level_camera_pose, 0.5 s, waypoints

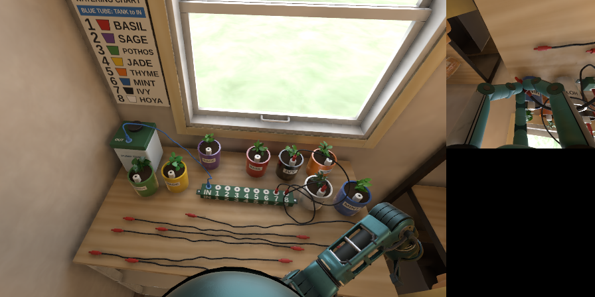R 473 680 234, 23 90 38, -71 -11 70, 2, tips 0 -5 146, 11 6 150, -9 5 150. Base. Head 6 48. Camera 818, 0 75 66, 100 0 0
R618670308523590538429489570002t500500500i500500500m500500500 B500500500 E500500

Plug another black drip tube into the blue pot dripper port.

R625654319501576566462440570024t500500499i465481468m534480467
